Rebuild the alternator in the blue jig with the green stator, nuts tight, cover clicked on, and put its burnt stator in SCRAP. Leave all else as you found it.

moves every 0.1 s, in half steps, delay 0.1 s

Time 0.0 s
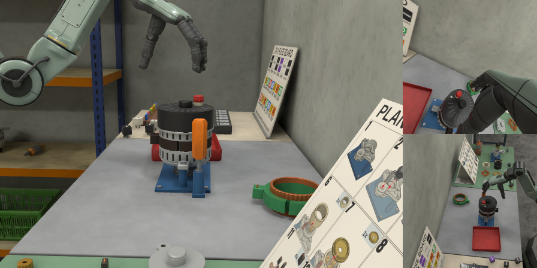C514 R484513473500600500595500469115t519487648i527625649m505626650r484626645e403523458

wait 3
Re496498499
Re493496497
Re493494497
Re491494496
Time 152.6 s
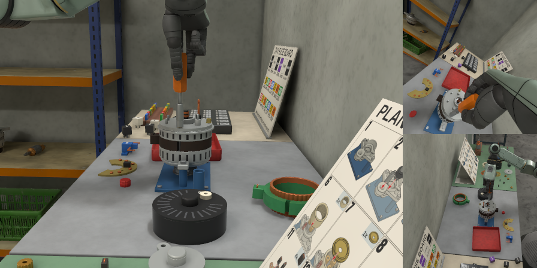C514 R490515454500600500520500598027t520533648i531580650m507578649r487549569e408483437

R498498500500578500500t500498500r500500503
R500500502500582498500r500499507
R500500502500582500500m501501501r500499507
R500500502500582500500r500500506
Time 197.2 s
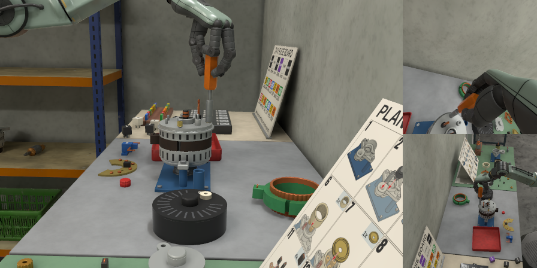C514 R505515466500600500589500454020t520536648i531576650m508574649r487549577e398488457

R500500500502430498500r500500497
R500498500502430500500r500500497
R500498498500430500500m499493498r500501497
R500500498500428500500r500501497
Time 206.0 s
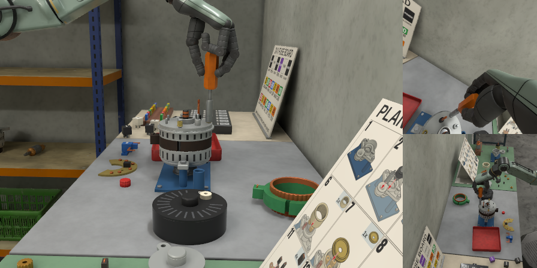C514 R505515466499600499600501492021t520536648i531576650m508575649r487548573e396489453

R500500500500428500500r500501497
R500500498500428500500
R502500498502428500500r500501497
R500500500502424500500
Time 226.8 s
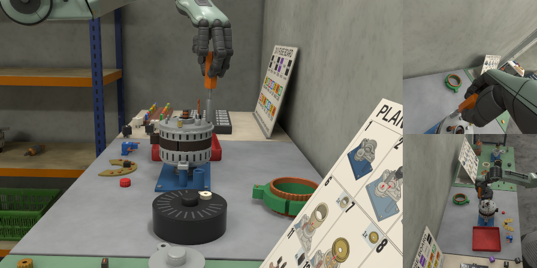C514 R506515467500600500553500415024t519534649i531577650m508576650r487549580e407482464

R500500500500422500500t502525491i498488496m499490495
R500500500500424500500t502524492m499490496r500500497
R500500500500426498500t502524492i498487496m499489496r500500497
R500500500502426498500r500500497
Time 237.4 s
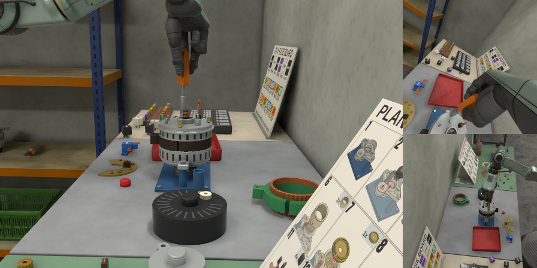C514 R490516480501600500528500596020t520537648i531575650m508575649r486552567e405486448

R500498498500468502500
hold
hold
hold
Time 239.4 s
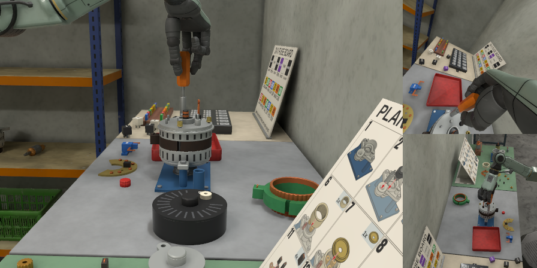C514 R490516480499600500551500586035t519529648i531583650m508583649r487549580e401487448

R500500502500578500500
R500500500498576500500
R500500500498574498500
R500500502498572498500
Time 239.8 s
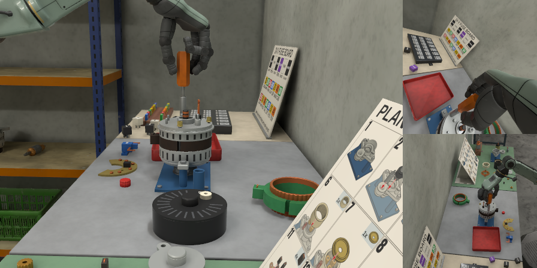C514 R490516480499600500590501543035t519529648i531583650m508583649r487549580e389493451

R500500502500570500500
R500500500500570500500
R500500500498570500500
R500500502498572500500
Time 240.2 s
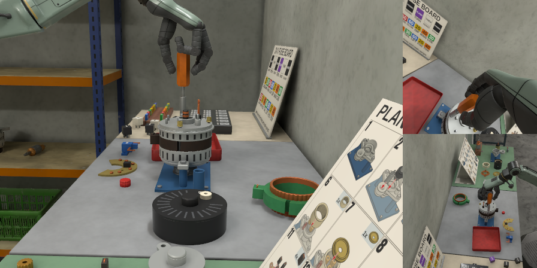C514 R490516480500600501600500490035t519529648i531583650m508583649r487549580e384494455

R502500502498576500500
R502500502498578502500t500501501i500497500m500498501
R500500502498580502500t500504501i500494500m500495500
R500500502498574502500t500508500m500492500
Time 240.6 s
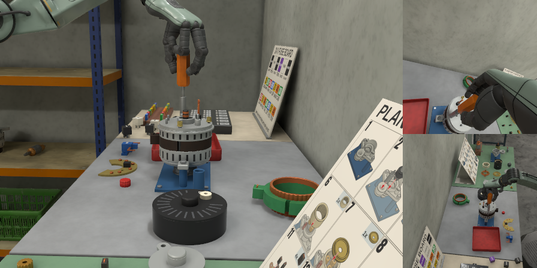C514 R490516480501600501578500437033t519529649i531581650m508582650r487549580e389491461

R502498500500544502500t500506500i500494500m500495500
R502496500500506502500t500505500i500495500m500495500
R500498498500460502500t501501499i499498499m500500499
R498500498500430500500t501508497i499496498m500497498r500500498
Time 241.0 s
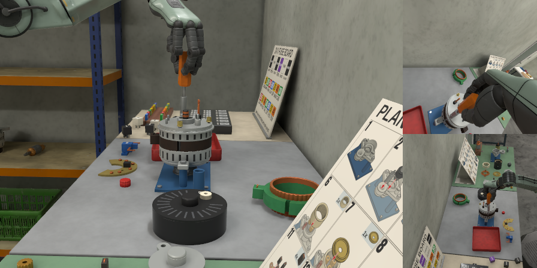C514 R491515480500600500563500422022t519534649i531576651m508575650r487549580e396488466

R498498500500420500500t502515495i499494497m500495497r500500496
R500498500500420500500t502517496i499492498m500494498
R500498500500422498500i498491498m500494498r500500497
R500500500500424498500t501515496r500500497
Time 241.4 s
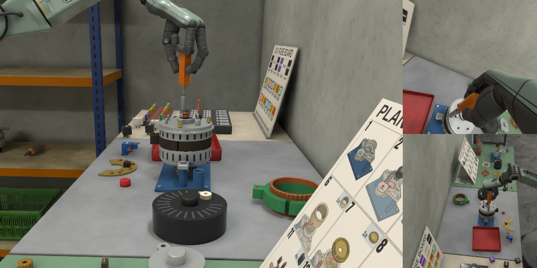C514 R490515480499600500595500470019t520537648i531577650m508574649r487549576e387492459

R500500500500426500500i498489497m500493498r500500497
R500500500502426500500r500500497
R500500500502426500500r500501497
R500500500500426500500
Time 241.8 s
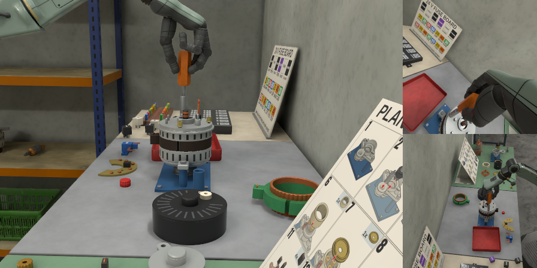C514 R490515480500600500597500526019t520537648i530576650m508573649r487549572e385494453

R500500500500426500500t501516495i499490497r500501497
R500500500502424500500
R500500498502424500500t501512497i499493498m500495498
R500500498500420502500t500504499i499498499m500498499r500500501
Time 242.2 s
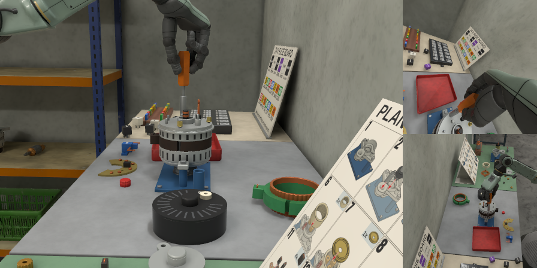C514 R490515480501600500568500573019t519537648i531576650m508573649r487550569e392491449

R500500500500416502500t500499500i499500500m500501500
R502498500502416502500i500501500
R502498500502422502500i500501500m500501500r500500501
R500498500500450500500t500500499i500501500m500501500
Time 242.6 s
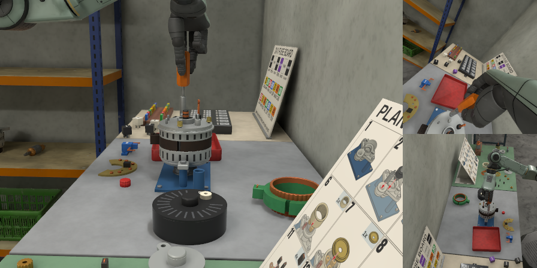C514 R490515480500600500513500599022t520535649i531577650m508574649r487550570e407484447

R498498500500486500500t500497500i500503500m500504500
R498498500500530500500t500494500i500506500m500508500r500499503
R498500500500564500500m500508501r500498506
R498500500500580500500i500502500m500504501r500499506
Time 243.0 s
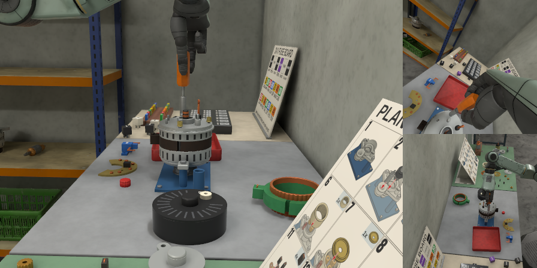C514 R491515480500600500516500599031t519531648i531582650m508580649r487549572e410482447

R500500500500584500500r500500505
R500500502500582500500r500500503
R500500502500580498500r500500502
R500500500500578498500
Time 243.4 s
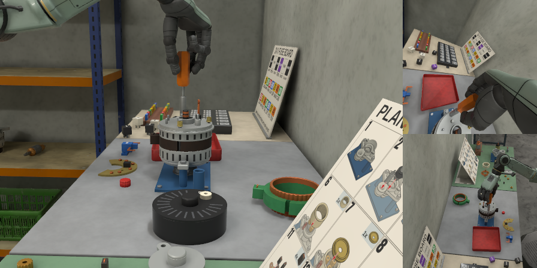C514 R490515480499600500570501571035t519529648i531583650m508583650r487549579e396490449

R498500500500574498500r500500501
R500500502500572498500
R500500502498572500500
R500500502498574500500
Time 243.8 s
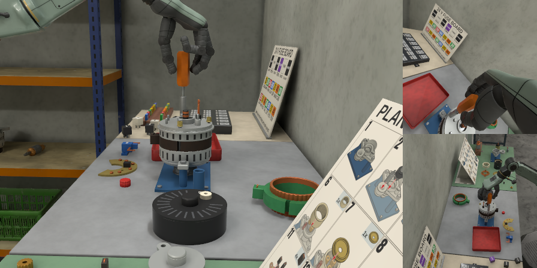C514 R490515480500600501597500522035t519529648i531583650m508583650r487549580e386493452

R502500502498574500500
R502500502498572500500
R500500500500574500500
R500500500500578500500i500498500m500498500
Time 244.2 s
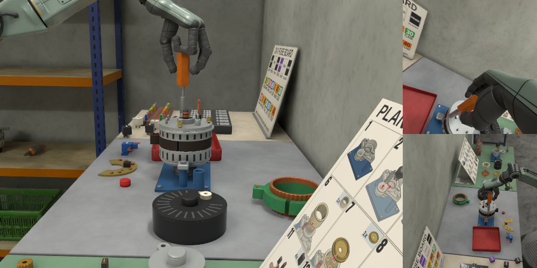C514 R490515480500600501594500467035t519529648i531583650m508583650r487549580e386493457

R502500502498580502500t500504501i500495500m500495500
R502500502498578502500t500507501i500495500m500495500
R500498502498554502500t500510500i500494500m500495500
Rt500506500i500494500m500495500
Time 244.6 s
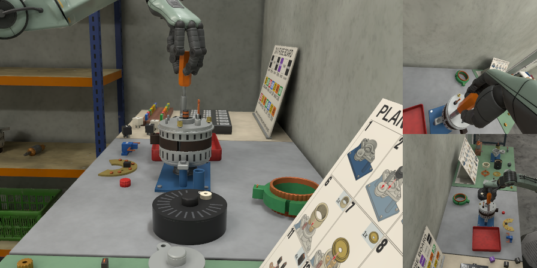C514 R491515480501600501561500421026t519534649i531578650m508578650r487549580e394489465

R500500500500474502500t500503499i500497499m500499499
R498500498500436500500t501509497i499494498m500497498r500500498
R498500498500420500500t502517495i498492497m500495497r500500496
R498500500500418500500t502518494i498491497m500494497
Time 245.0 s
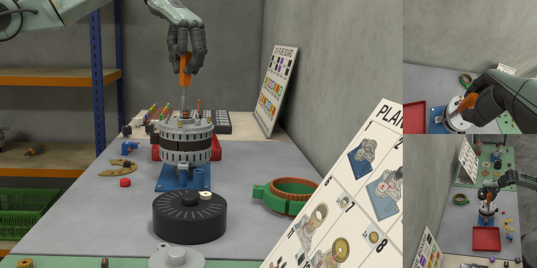C514 R490515480500600500580500440021t519536649i531577650m508575649r487549579e392490463

R500500500500420500500t502518495i498489497m499493498r500500496
R500498500500424498500t502517495r500500497
R500498500502426498500r500500497
R500500500502426500500r500501497
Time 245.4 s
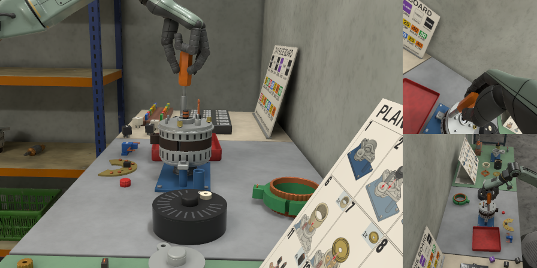C514 R490515480500600499600500494019t520537648i530578650m507573649r487549574e385493456

R500500500502426500500
R500498500500428500500t501517495m500495498r500501497
R500500500500428500500
R500500500502424500500t500517495r500501497
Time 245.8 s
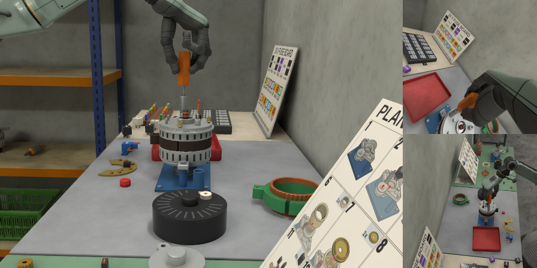C514 R490515480500600499588500547019t520537648i530577650m507573649r487550570e387493451

R500498498502422500500
R500498498500422500500
R500500500500418502500t500515496i499490497m500496498r500501499
R500500500500416502500t500507498i500496499m500498499
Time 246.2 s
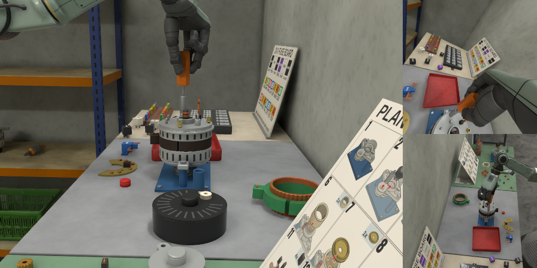C514 R490515480501600499547500588019t520537648i530577650m508573649r487551568e398489448

R500498498502416502500t501500500i500501500m500500501r500500501
R500498498502442502500t500499500m500501500r500499501
R502498500500476500500i500501500m500501500
R500498500500494500500i500501500m500502500
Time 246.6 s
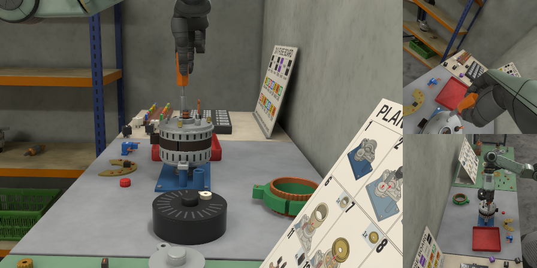C514 R491515480500600500500500600023t520535649i531579650m508574649r487551568e412481447

Rt500499500i500502500m500502500
R498500500t500495500i500505500m500506500r500499502
Rm500506500r500498506
Ri500502500m500505501r500498507
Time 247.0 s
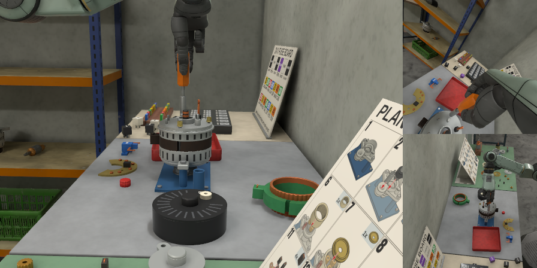C514 R490515480500600500498500600030t520532649i531583650m508579649r487550570e413480447

Ri500499500r500499507
Rt500499500r500500505
Rm500501500
Rr500500502
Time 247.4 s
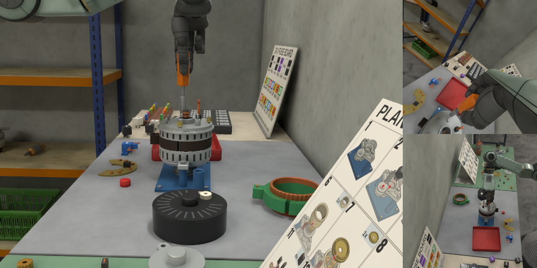C514 R490515480500600500499500600034t520530649i531583650m508582650r487548578e413480447

hold
hold
hold
hold
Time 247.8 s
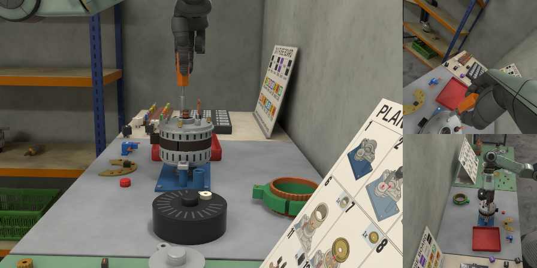C514 R490515480500600500499500600034t520530649i531583650m508583650r487548579e413480447

hold
hold
R500500500500534500500
R500500500500568500500
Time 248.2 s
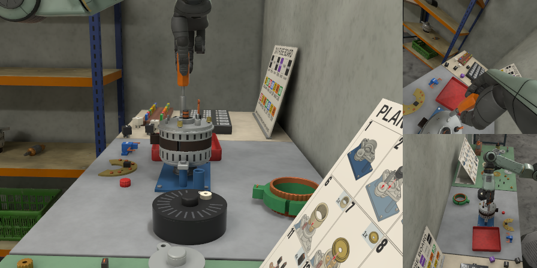C514 R491515480500600500502500600034t520530649i531583650m508583650r487548579e413480447

R498500500500580500500
R498498502500582500500
R500500502500582500500
R500502500498580498500
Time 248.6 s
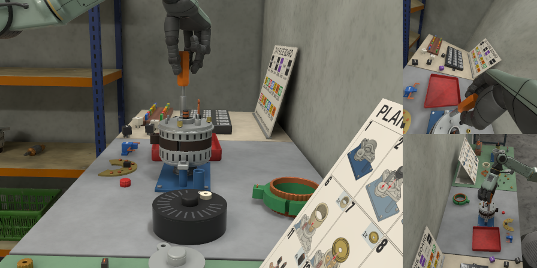C514 R490515480499600500559500581034t520530649i531583650m508583650r487548579e399488448

R500500500498576498500
R500500502500574500500
R500500502500574500500
R500500500498572498500
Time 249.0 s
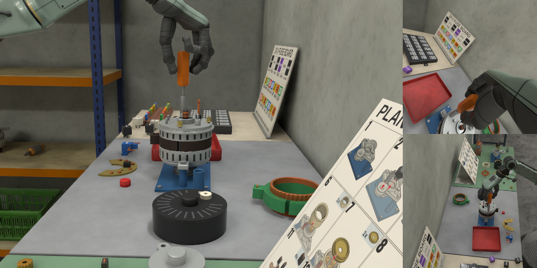C514 R490515480499600501593501536034t520529649i531583650m508583650r487548579e388493451

R500500500498572498500
R500500502498574500500
R502500502498574500500
R502500502498574500500
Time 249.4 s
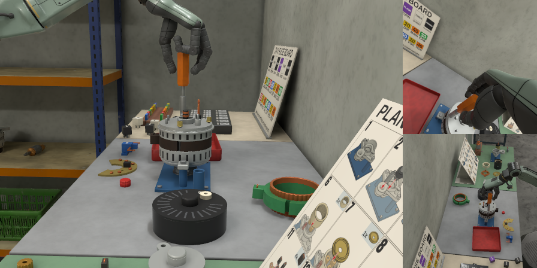C514 R490515480500600501598500481034t520529649i531583650m508583650r487548579e385494456

R500500500500578502500t500502500i500498500m501499500
R500498500500582502500t500505500i500494500m501495500
R502500502498580502500t500505500i500494500m500492500
R502500502498552502500t500505500i500494500m500495500
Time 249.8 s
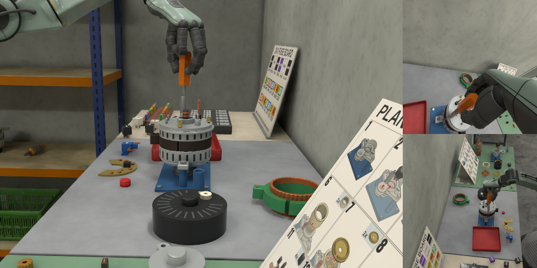C514 R490515480500600501570501429028t520532649i531579650m509580650r487548579e392490463

Rt500499500i500499500m500495500
R498500500500474500500t501506499i499496499m500499499
R498500500500436500500t502513497i499493498m499496498r500500497
R498500498498420500500t502519495i499490497m499494497r500500496
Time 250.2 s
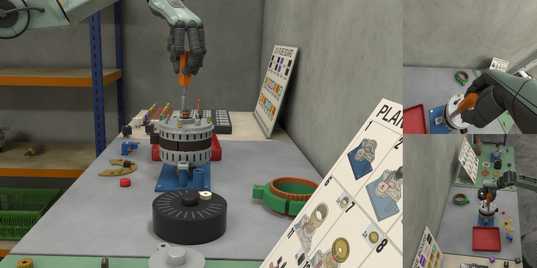C514 R491515480500600500570500428023t519534649i531577651m508574649r487548579e395489465

R498500500500418500500
R500500500500422500500t501518495i498488497m500493498r500500497
R502500500500424500500t501517495r500500497
R500498500502426498500r500500497
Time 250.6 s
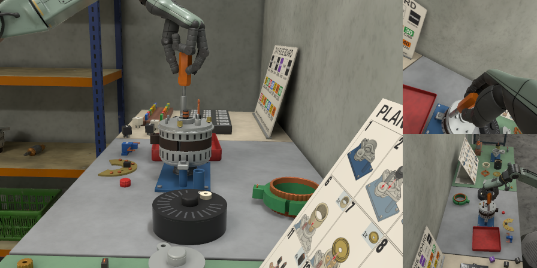C514 R490515480499600499598500480021t520535649i531577650m508573649r487548575e386493457

R498500500502426498500r500501497
R498500498500426500500r500501497
R500500498500428500500
R502500500502428500500r500501497
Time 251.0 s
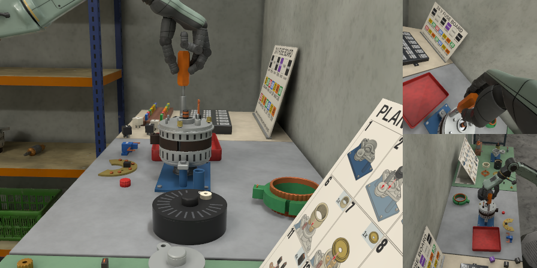C514 R490515480500600499594500535021t520535649i531577651m508573649r487549571e386494452

R500500500502426500500
R500500498500424500500t501516496i499489497m500495498
R500500498500420502500t500507498i499495499m500498499r500500501
R500500500500418502500t500499500i499500500m499500500
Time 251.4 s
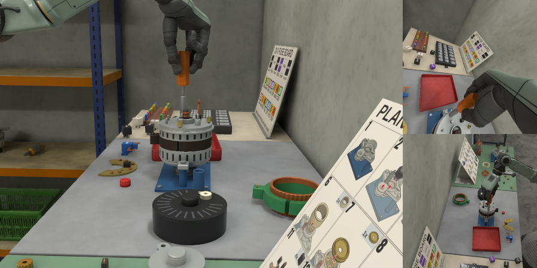C514 R490515480501600500561500580021t520535649i531577651m508573649r487550568e394491449

R500500500500416502500i500501500m500501500
R500500500500416502500i500501500
R500500498502440502500t500500499i500501500m500502500
R500498500502474502500t500499500i500502500m500503500
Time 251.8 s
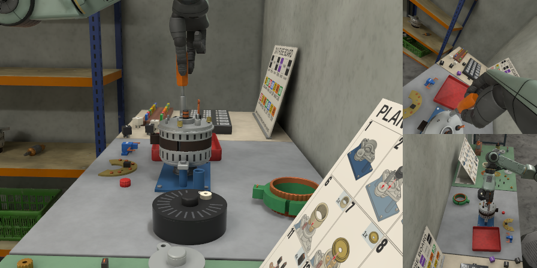C514 R490515480501600500504500600024t520533649i531579651m508574649r487550569e410482448

R500498500500518500500t500495500i500506499m500508500r500499502
R498500500500558500500t500495500m500508500r500499506
R498500500500578500500t500497500i500503500r500499507
R498498500500582500500i500499500r500499506
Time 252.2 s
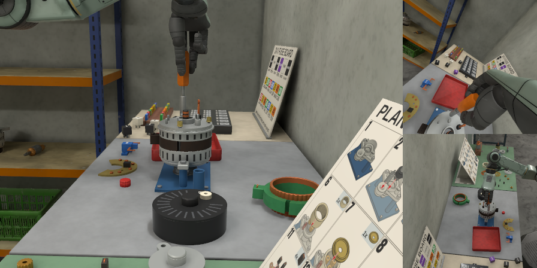C514 R490515480500600500526500597035t520529649i531584650m508582649r487549574e408484447

R500500500500582500500t500501500i500499500r500500504
R502502502498582498500r500500503
R500500502498578498500m501500501
R500498502500574498500
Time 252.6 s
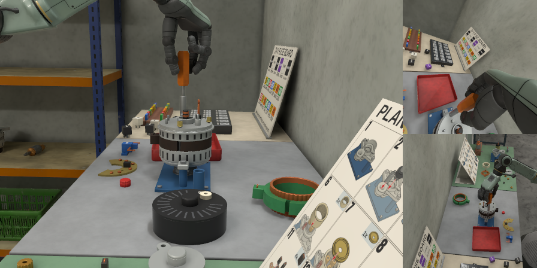C514 R490515480500600500577500563035t520529649i531583650m508583649r487548579e393491449

R500498502500572500500
R500500500498574500500
R500500500498572500500
R500500502498572500500
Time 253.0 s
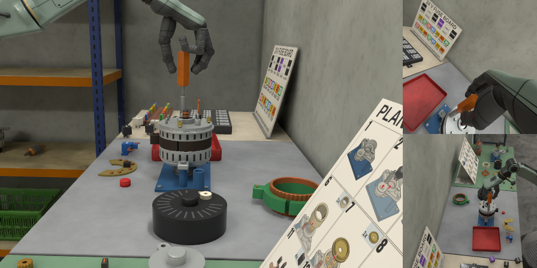C514 R490515479499600500599500512035t520529649i531583650m509583650r487548580e385494453

R502500502498572500500
R502500502498574500500
R500500502498578500500i500499500m500499500
R500500502498580500500t500503500i500496500m500495500
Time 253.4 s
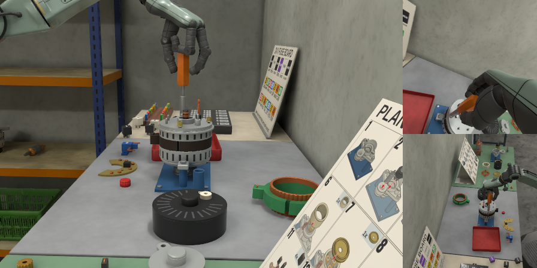C514 R490515480500600501591500458035t520529649i531583650m509583650r487548580e387493458

R500500502500582502500t500507500i500492500m500494500
R500500502500562502500t500510500i500494500m500494500
R502500500498530502500t500504500i500494500m500494500
R500500500498488502500t501502499i499497499m500498499
